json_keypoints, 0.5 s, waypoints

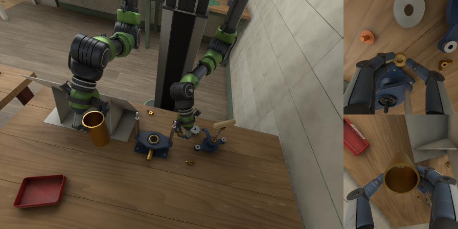R 620 -198 249, 0 0 -100, -98 21 0, 61, tips 0 -40 145, 12 38 146, -12 39 147. L 465 119 59, -1 -1 -100, 75 67 -1, 21, tips 0 19 145, 12 -20 146, -12 -18 146. Base. Camera 903 57 742, -62 0 -79, -18 97 14
{"right": {"points": [620.7, -198.7, 369.3, 660.1, -207.1, 249.2, 580.7, -189.9, 249.5], "thumb": [0.0, -39.6, 145.1], "index": [11.5, 38.3, 146.3], "middle": [-11.5, 39.1, 146.7]}, "left": {"points": [465.5, 120.5, 179.2, 480.1, 133.1, 59.0, 449.5, 105.8, 59.4], "thumb": [0.0, 19.1, 144.8], "index": [11.5, -19.8, 146.0], "middle": [-11.5, -18.1, 146.3]}, "base": [0.0, 0.0, 0.000]}

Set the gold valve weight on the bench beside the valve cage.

{"right": {"points": [620.1, -198.9, 371.5, 652.2, -205.6, 251.4, 587.5, -191.7, 251.5], "thumb": [0.0, -12.7, 139.3], "index": [11.5, 15.7, 142.2], "middle": [-11.5, 16.4, 141.8]}, "left": {"points": [469.0, 141.3, 140.4, 478.6, 150.0, 20.4, 459.0, 132.5, 20.5], "thumb": [0.0, 11.8, 142.1], "index": [11.5, -13.9, 144.1], "middle": [-11.5, -12.6, 144.8]}, "base": [-0.2, 0.1, 0.000]}
